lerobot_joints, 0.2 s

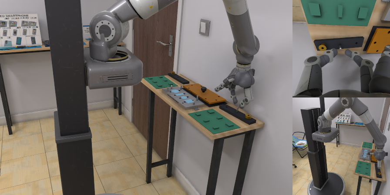R joints 27 52 29 100 -40 31 -86, 658 -16 922, 16 12 -98, -10 99 10, 22, tips 0 -24 176, 30 125 157, 0 22 178, -30 125 157. Torso joints 885. Base. Camera -132 -935 1427, 31 86 -40, 95 -32 3
{"j1.pos": 26.9, "j2.pos": 51.7, "j3.pos": 28.6, "j4.pos": 100.1, "j5.pos": -39.5, "j6.pos": 31.3, "j7.pos": -85.6, "grip.pos": 14, "thumb_x.pos": 0.0, "thumb_y.pos": -23.7, "thumb_z.pos": 175.6, "index_x.pos": 30.3, "index_y.pos": 124.8, "index_z.pos": 156.9, "middle_x.pos": 0.0, "middle_y.pos": 21.6, "middle_z.pos": 178.4, "ring_x.pos": -30.3, "ring_y.pos": 124.6, "ring_z.pos": 156.9, "t1.pos": 885.5, "forward.pos": 0.0, "left.pos": 0.0, "turn_left.pos": 0.0}

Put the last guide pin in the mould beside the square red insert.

{"j1.pos": 26.9, "j2.pos": 51.7, "j3.pos": 28.6, "j4.pos": 100.1, "j5.pos": -39.5, "j6.pos": 31.3, "j7.pos": -85.6, "grip.pos": 15, "thumb_x.pos": 0.0, "thumb_y.pos": -24.1, "thumb_z.pos": 175.6, "index_x.pos": 30.3, "index_y.pos": 124.0, "index_z.pos": 157.6, "middle_x.pos": 0.0, "middle_y.pos": 21.7, "middle_z.pos": 178.3, "ring_x.pos": -30.3, "ring_y.pos": 124.2, "ring_z.pos": 157.2, "t1.pos": 885.5, "forward.pos": 0.0, "left.pos": 0.0, "turn_left.pos": 0.0}
